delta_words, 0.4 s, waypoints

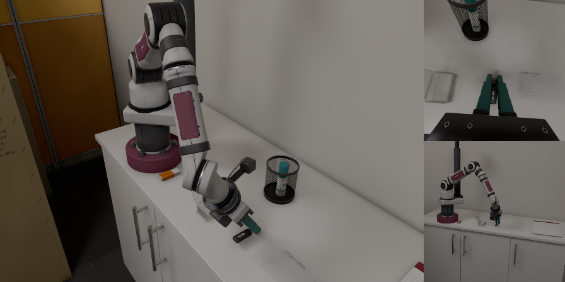R 92 555 553, 46 83 33, 59 0 -81, 11. Camera 588, 0 52 86, 100 0 0

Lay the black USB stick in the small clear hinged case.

R left 40 up 32 away 53 tipaway 3 tipright 5 close 4
